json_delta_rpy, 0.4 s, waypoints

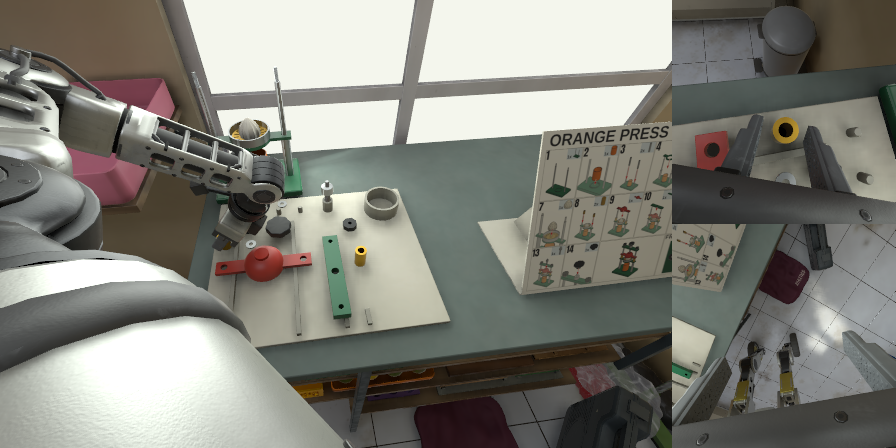R 505 -212 407, 0 0 -100, 0 -100 0, 110. L 258 498 44, -27 51 -82, 88 47 0, 41. Base. Head 41 48. Camera 99 52 539, 50 44 -74, 66 -75 0

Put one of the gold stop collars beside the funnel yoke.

{"left": {"position": {"x": -1.9, "y": 3.7, "z": -6.0}, "rotation": {"roll": 0.0, "pitch": 0.0, "yaw": -0.1}}, "base": {"forward": 0.0, "left": 0.1, "turn_left": 0.0}}
